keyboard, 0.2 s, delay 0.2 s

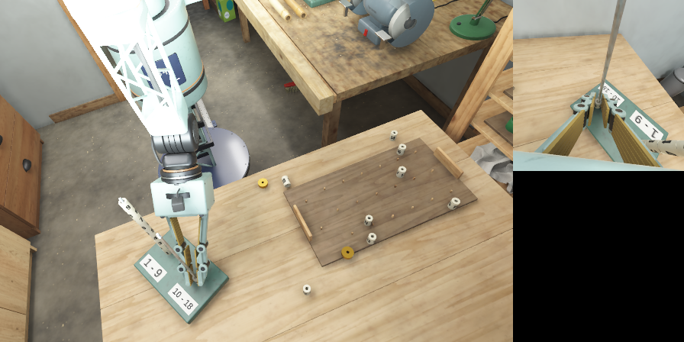R -235 744 238, -1 75 -67, -100 0 1, 16. Camera 805, -10 81 58, 99 12 0

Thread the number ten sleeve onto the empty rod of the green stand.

> z14
